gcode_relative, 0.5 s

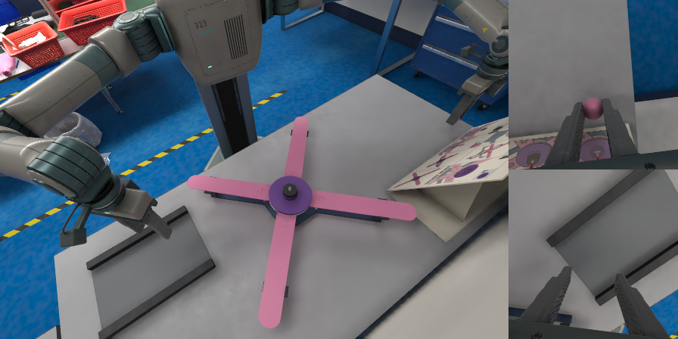R 587 -366 178, 0 0 -100, -58 -81 0, 64. L 577 624 49, 1 0 -100, -17 98 0, 27. Base. Camera 887 -167 680, -56 13 -82, 39 91 -12

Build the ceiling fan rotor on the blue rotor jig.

T2 G91 G1 X3.1 Y-108.6 Z68.7 A-0.3 B0.2 C-0.1 S17.2
